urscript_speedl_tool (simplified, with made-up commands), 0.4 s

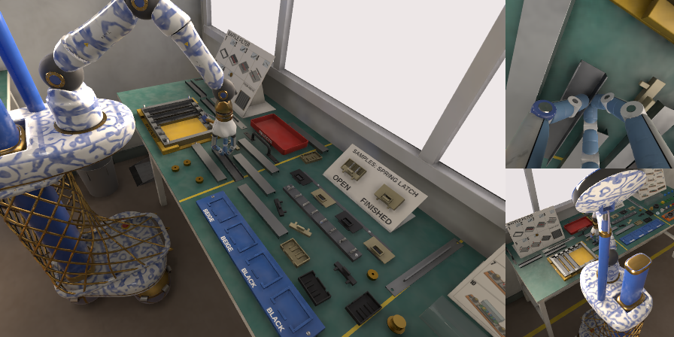R -67 667 860, 1 100 0, 87 -1 50, 2, tips 0 -10 146, 8 5 146, -6 4 147. Base. Camera 677, 4 66 75, 100 -6 0

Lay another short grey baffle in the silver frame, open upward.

speedl(in_tool([-0.001, 0.000, -0.021, 0.00, 0.00, 0.00]), a=5)
rq_move(228)
set_thumb([0.000, 0.031, -0.018])
set_index([-0.038, -0.021, -0.032])
set_middle([0.039, -0.023, -0.034])
set_base([0.000, 0.000, 0.000])
